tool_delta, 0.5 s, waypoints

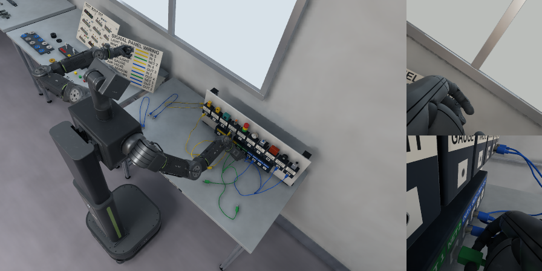R 407 1339 885, 39 83 39, 71 -1 -70, 4, tips 14 27 91, 15 50 93, 6 38 53, -9 36 47, -18 35 43. L -289 1001 1318, 96 26 -12, -12 0 -99, 14, tips 14 -21 90, 14 -58 91, 5 -37 62, -9 -33 56, -18 -33 50. Base. Camera 1390, 10 79 60, 99 -13 0

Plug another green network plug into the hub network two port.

R510494505500500500496t504519488i505478484m500500499r500500500l500500500 L499499500500500500501t500500500i500500500m500500499r500500500l500500500 B500500500
